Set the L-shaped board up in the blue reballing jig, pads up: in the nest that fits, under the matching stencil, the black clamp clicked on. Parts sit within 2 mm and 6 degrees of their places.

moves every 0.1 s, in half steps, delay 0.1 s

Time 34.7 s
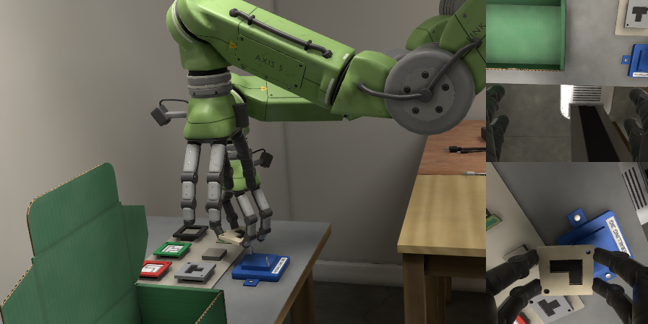C515 R486606522500600501560500420053t518465646i518534646m482534646r482465646e562541527 L482568463500600500533500594126t518574647i518426647m482426647r482574647e549530433

R528502477498604501500
R528506477499600498500
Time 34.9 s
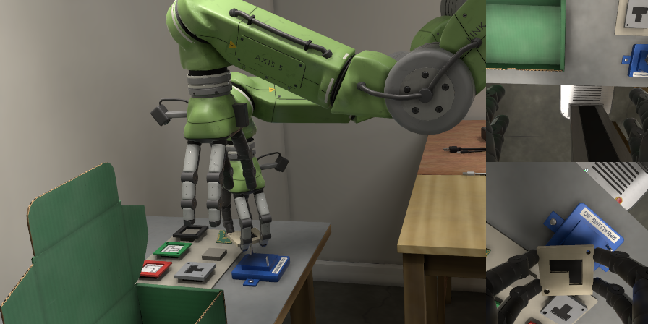C515 R489606519500600500517500401053t518465646i518534646m482534646r482465646e566544527 L482568463500600500533500594126t518574647i518426647m482426647r482574647e549530433

R523512481499588498500
R519516487498570501500
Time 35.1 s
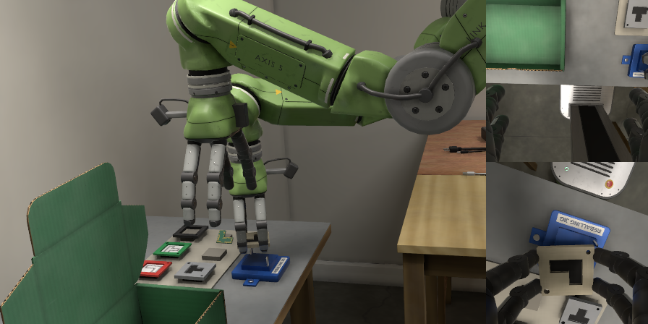C515 R491607517500600500491500400053t518465646i518534646m482534646r482465646e567545527 L482568463500600500533500594126t518574647i518426647m482426647r482574647e549530433

R510512492498540501500
R505504496500514500500
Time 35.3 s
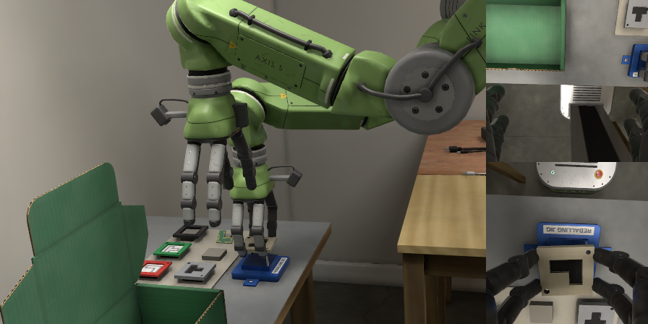C515 R493609516500600500467500406053t518465646i518534646m482534646r482465646e569547527 L482568463500600500533500594126t518574647i518426647m482426647r482574647e549530433

hold
hold
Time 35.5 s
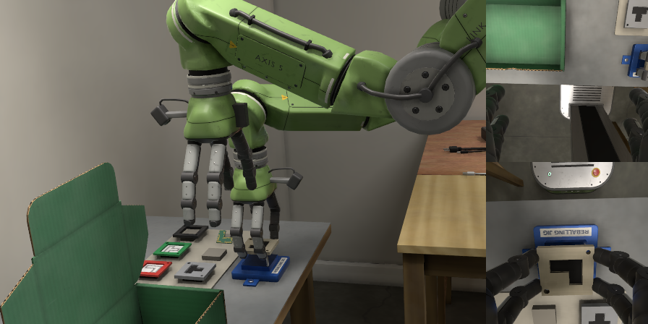C515 R493609516500600500466500406053t518465646i518534646m482534646r482465646e569547527 L482568463500600500533500594126t518574647i518426647m482426647r482574647e549530433

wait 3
R503498501
hold
hold
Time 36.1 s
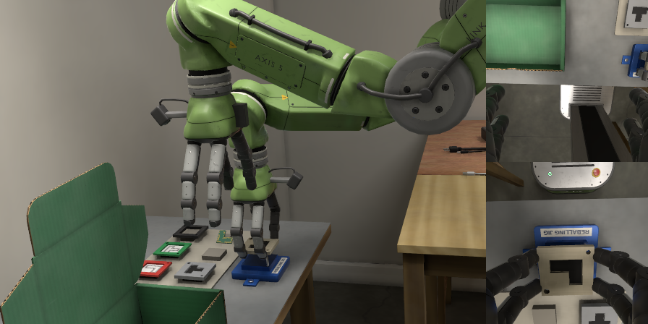C515 R493609516500600500467500406053t518465646i518534646m482534646r482465646e569547527 L482568463500600500533500594126t518574647i518426647m482426647r482574647e549530433

hold
R500500500
R500502500500502500500
R500504500
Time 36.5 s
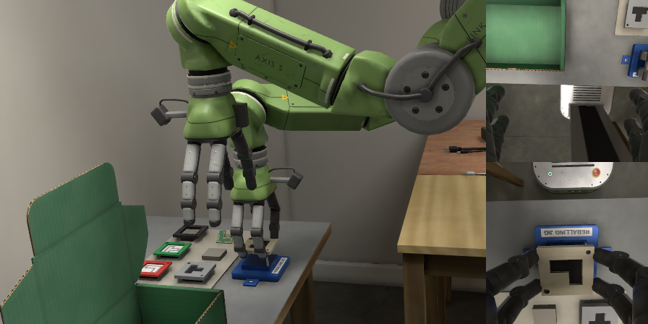C515 R493609516500600500467500406053t518465646i518534646m482534646r482465646e569547527 L482568463500600500533500594126t518574647i518426647m482426647r482574647e549530433

R500508500
R502510499
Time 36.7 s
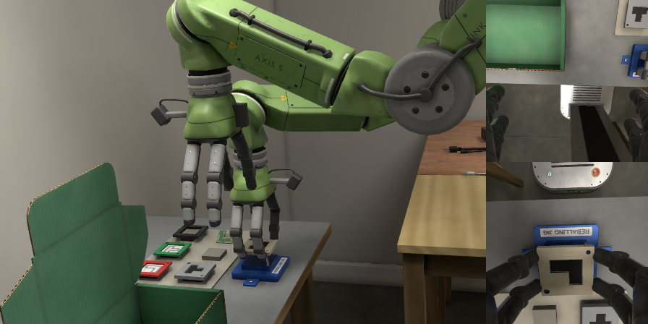C515 R493610516500600500466500406053t518465646i518534646m482534646r482465646e569547527 L482568463500600500533500594126t518574647i518426647m482426647r482574647e549530433

R502512499
R502512499
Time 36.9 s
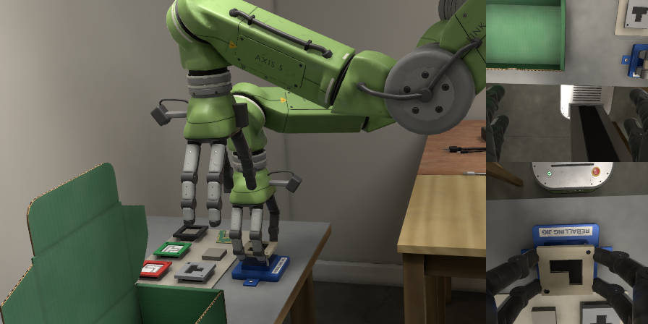C515 R493611516500600500466500406053t518465646i518534646m482534646r482465646e569547527 L482568463500600500533500594126t518574647i518426647m482426647r482574647e549530433

R502510499
R502510499
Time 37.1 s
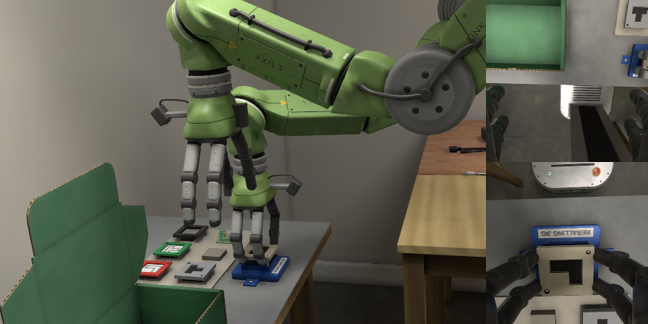C515 R493612516500600500466500406053t518465646i518534646m482534646r482465646e569548527 L482568463500600500533500594126t518574647i518426647m482426647r482574647e549530433

R502510499
R502510499
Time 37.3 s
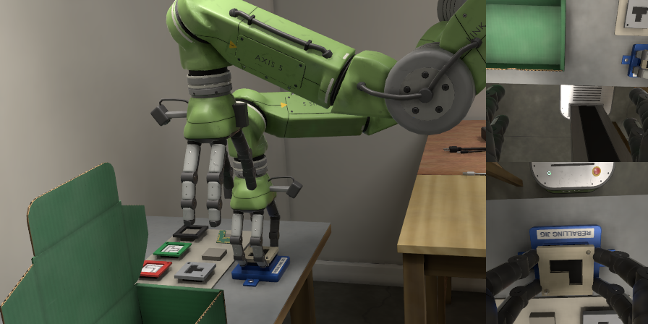C515 R493614516500600500466500406053t518465646i518534646m482534646r482465646e569548527 L482568463500600500533500594126t518574647i518426647m482426647r482574647e549530433

R502506499
hold
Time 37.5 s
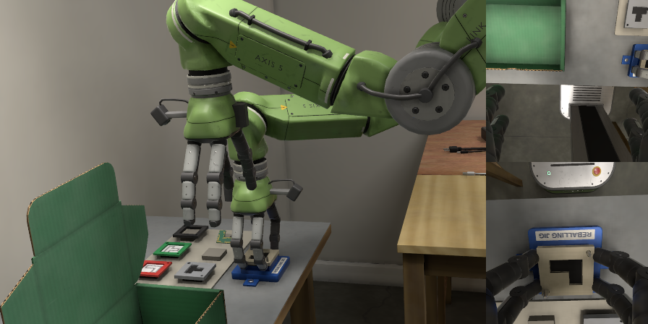C515 R493615516500600500466500406053t518465646i518534646m482534646r482465646e569548527 L482568463500600500533500594126t518574647i518426647m482426647r482574647e549530433

hold
Ri500483497m500483497
Rt500506500i500489499m500489499r500513499
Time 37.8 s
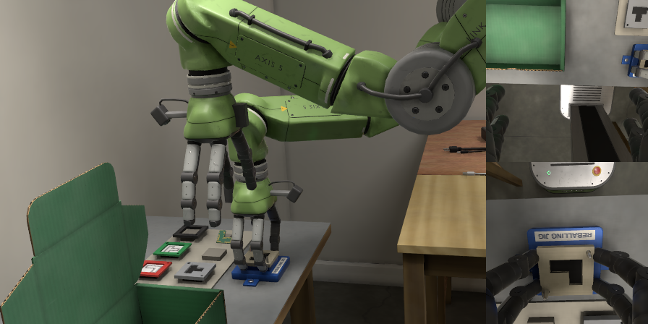C515 R493615516500600500466500406053t518465646i518534646m482534646r482465646e569548527 L482568463500600500533500594126t518574647i518426647m482426647r482574647e549530433

Rt500492503i500504503m500504503r500497503
Rt500474504i500523504m500523504r500479504
Rt500465500i500532501m500532501r500469501
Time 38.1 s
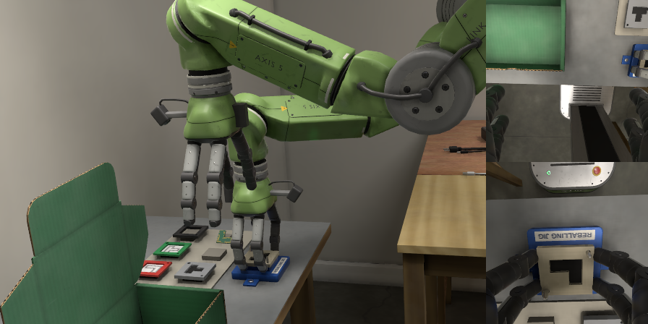C515 R493615516500600500466500406060t518460648i518536648m482537648r482462648e569548527 L482568463500600500533500594126t518574647i518426647m482426647r482574647e549530433

Rt500475498i500533497m500532497r500468497
Rt500487497m500520496r500480496
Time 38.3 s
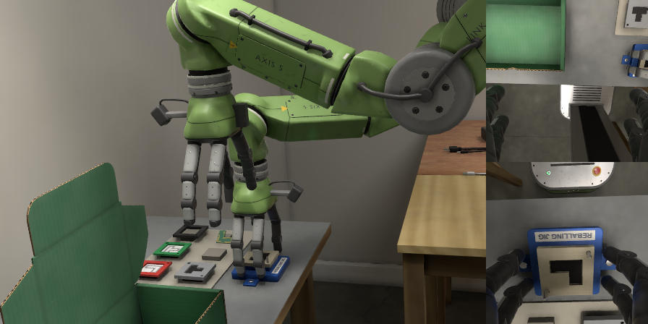C515 R493615516500600500466500406098t518440650i518554651m482554651r482446651e569548527 L482568463500600500533500594126t518574647i518426647m482426647r482574647e549530433

Rt500494498
Rt500496499
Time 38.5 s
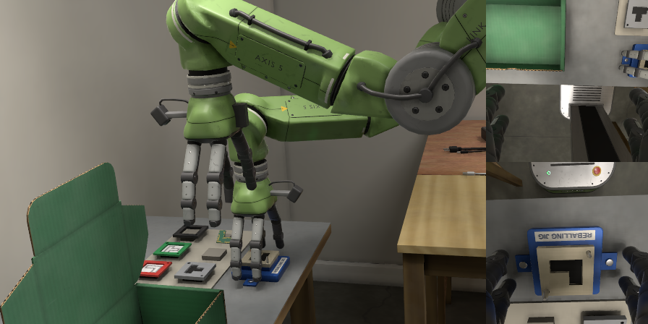C515 R493615516500600500466500406126t518428648i518572647m482572647r482428647e569548527 L482568463500600500533500594126t518574647i518426647m482426647r482574647e549530433

Rt500497499
R503498501t500503500i500499500m500499500r500501500
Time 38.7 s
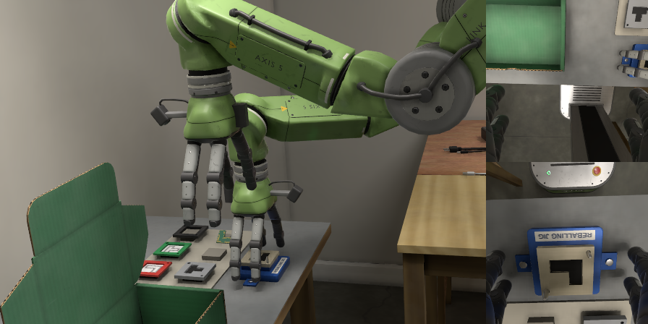C515 R493615516500600500466500406126t518426647i518573647m482573647r482427647e569548527 L482568463500600500533500594126t518574647i518426647m482426647r482574647e549530433

R501484502t500511500i500493500m500493500r500507500
R499464504t500512500i500489500m500489500r500512500
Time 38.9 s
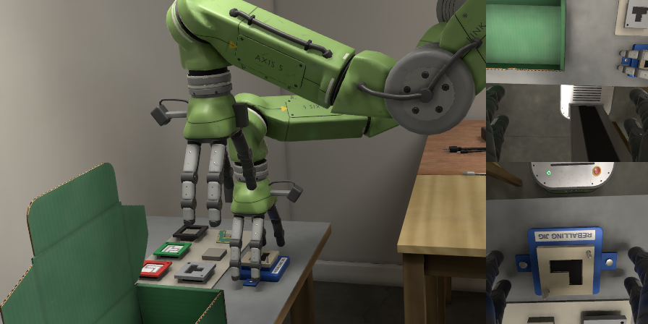C515 R493615516500600500466500406126t518426647i518573647m482573647r482427647e569548527 L482568463500600500533500594126t518574647i518426647m482426647r482574647e549530433

R486456526500502500500t500510499i500490499m500489499r500511499
R471462555t500507499i500490499m500490499r500510499
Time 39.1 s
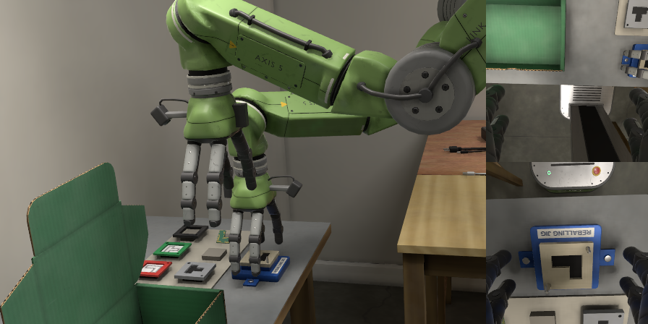C515 R492610517500600500466500406111t518437647i518564647m482564647r482437647e568547527 L482568463500600500533500594126t518574647i518426647m482426647r482574647e549530433

R457480580500504500500t500506500i500489500m500489500r500511500
R448496591500504500500t500505500i500488500m500488500r500512500
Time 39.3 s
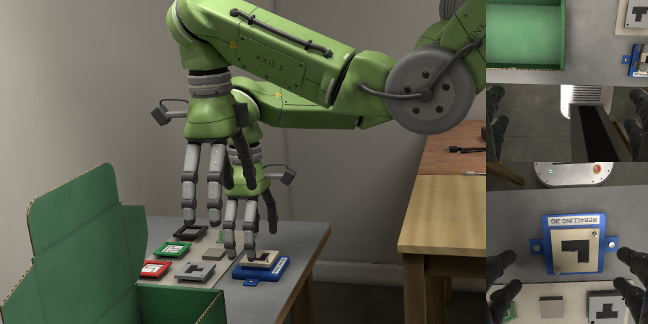C515 R490607522500600500465500406103t518440646i518560647m482559647r482441647e566546527 L482568463500600500533500594126t518574647i518426647m482426647r482574647e549530433

R447510596502504499500t500506500i500488500m500488500r500512499
R449514593t500507500i500488496m500488495r500512494e441486524
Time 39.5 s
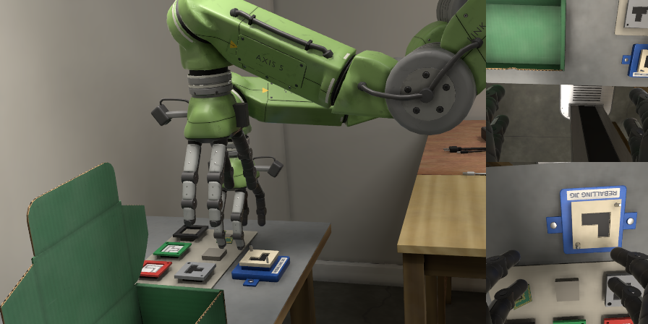C515 R483607534500600499463499407090t518445646i518550647m482550647r482450647e558545530 L482568463500600500533500594126t518574647i518426647m482426647r482574647e549530433

R454518585503504501500t500508500i500488490m500488489r500513488
R460516572501504502500t500508500i500487485m500487485r500513486
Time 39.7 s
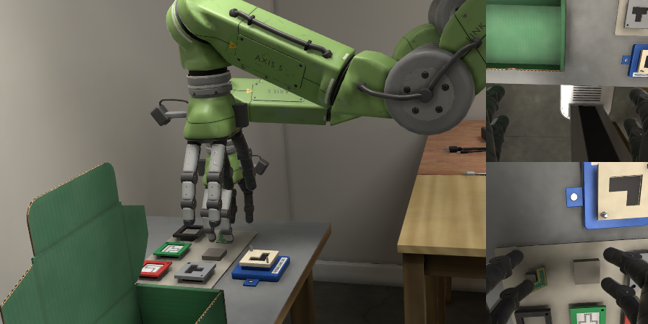C515 R479609541501600499463500407080t518448646i518544646m482544645r482457645e555544531 L482568463500600500533500594126t518574647i518426647m482426647r482574647e549530433

R470514558t500509495i500489488m500489489r500511490
R478510544t500509491i500490493m500490494r500509495
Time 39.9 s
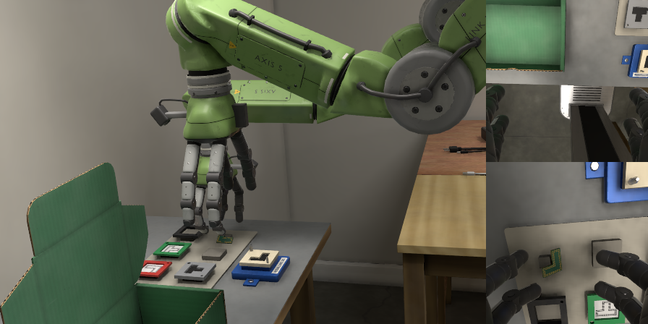C515 R474611549501600499461500408066t518453646i518535637m482535636r482466635e549543534 L482568463500600500533500594126t518574647i518426647m482426647r482574647e549530433

R488506526503502501500t500509488i500497498m500497498r500502498
Rt500512489i500496500m500496500r500504500
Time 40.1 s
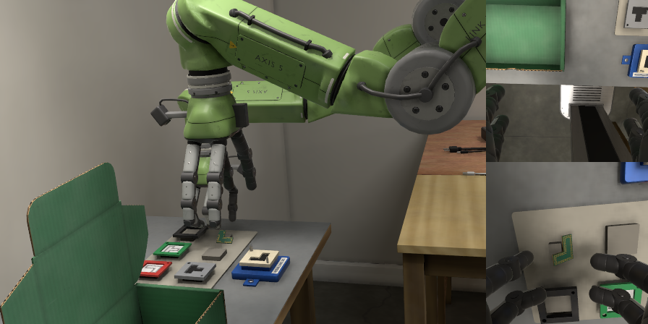C515 R471612555501600499461499408050t518461640i518528631m482527631r482473631e545542536 L482568463500600500533500594126t518574647i518426647m482426647r482574647e549530433

Rt500510493i500497500
Rt500508497
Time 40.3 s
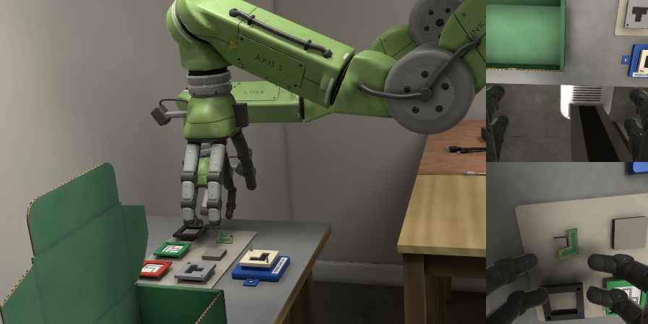C515 R471612556501600500460500408044t518467634i518527631m482527630r482473630e545542536 L482568463500600500533500594126t518574647i518426647m482426647r482574647e549530433

Rt500497502i500496499m500496499r500503499
Rt500503500i500499500m500499500r500500499
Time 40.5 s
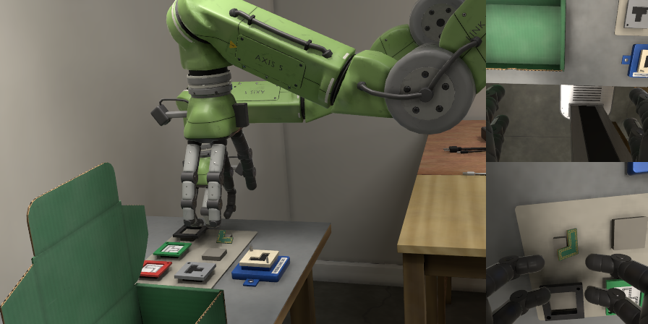C515 R471612555500600500460500408036t518473631i518525631m482525631r482475631e545542536 L482568463500600500533500594126t518574647i518426647m482426647r482574647e549530433

R501500497500512500500t500501499i500502500m500502500r500497500
R504500492498546501500
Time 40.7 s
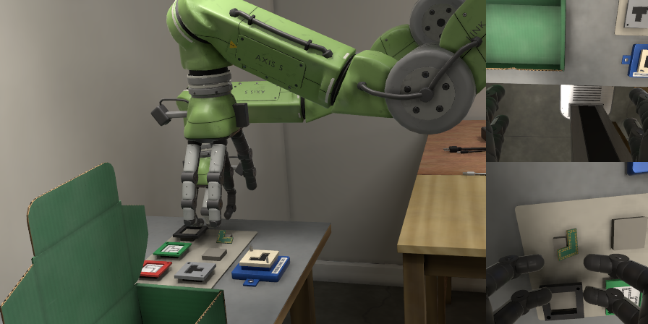C515 R471612555500600500459500409034t518473632i518523630m482524630r482476630e545543536 L482568463500600500533500594126t518574647i518426647m482426647r482574647e549530433

R507498485497574503500
R508498482497586503500
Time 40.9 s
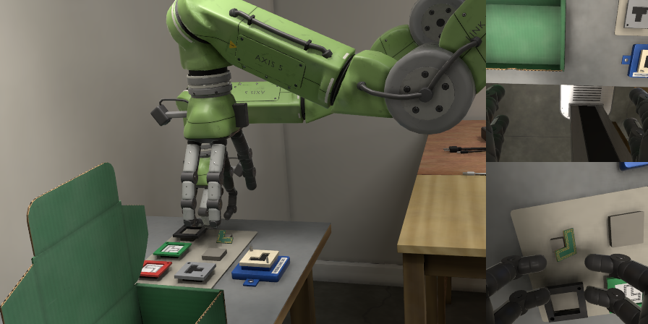C515 R471612554500600499441499419036t518474631i518526630m482526631r482474630e546544536 L482568463500600500533500594126t518574647i518426647m482426647r482574647e549530433

R508498482497588503500i500501500
R509500484499588503500
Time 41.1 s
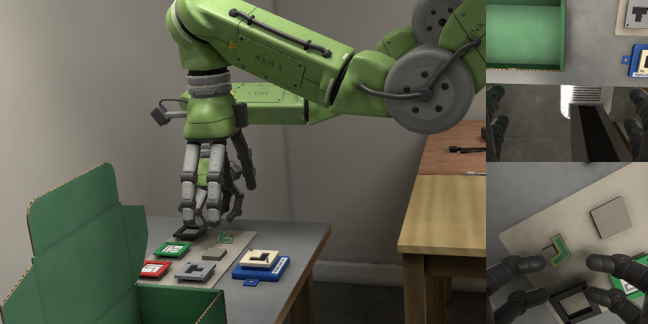C515 R471612553498600499424498435036t518474631i518526630m482526631r482473630e547545535 L482568463500600500533500594126t518574647i518426647m482426647r482574647e549530433

R509500484499586503500
R507500483499586504500
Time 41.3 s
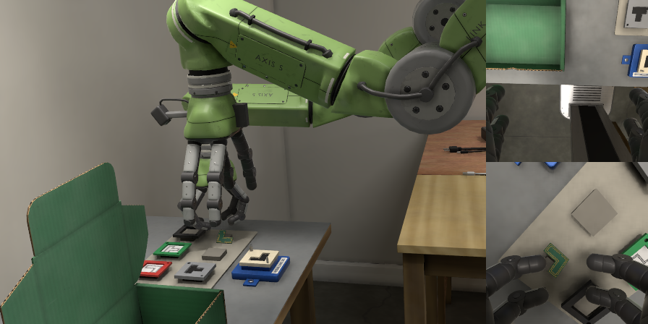C515 R472612551497600499405497470037t518474631i518526630m482526631r482473631e550547534 L482568463500600500533500594126t518574647i518426647m482426647r482574647e549530433

R507500483499588504500
R507500483499588504500
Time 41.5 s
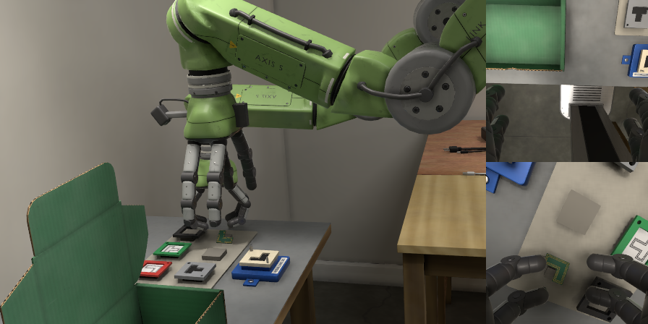C515 R473612549496600500400496493037t518474631i518527630m482526631r482473631e551547534 L482568463500600500533500594126t518574647i518426647m482426647r482574647e549530433

R507498485501574504500
R505498492501542502500
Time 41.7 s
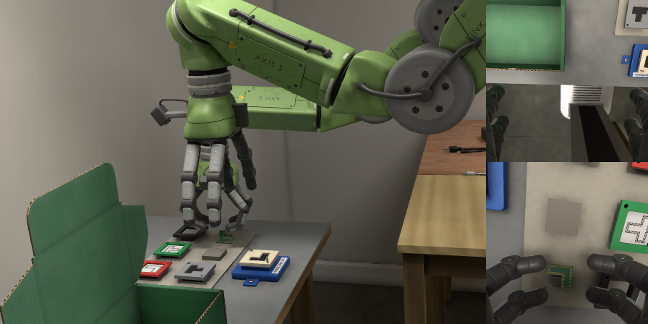C515 R473612548495600502403494525037t518474631i518527630m482526631r482473631e552549533 L482568463500600500533500594126t518574647i518426647m482426647r482574647e549530433

hold
hold
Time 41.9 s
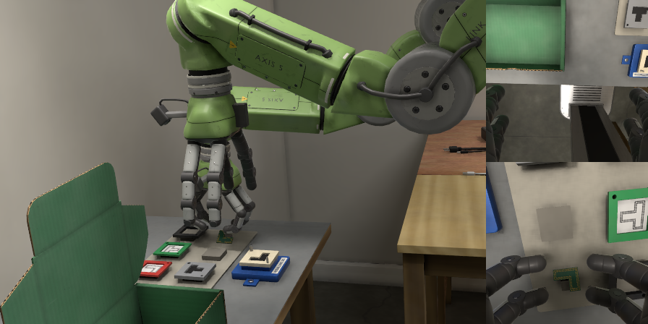C515 R474612547494600503409493542037t518474631i518527630m482526631r482473631e553549532 L482568463500600500533500594126t518574647i518426647m482426647r482574647e549530433

R503518501501486502500
R504536501501476502500
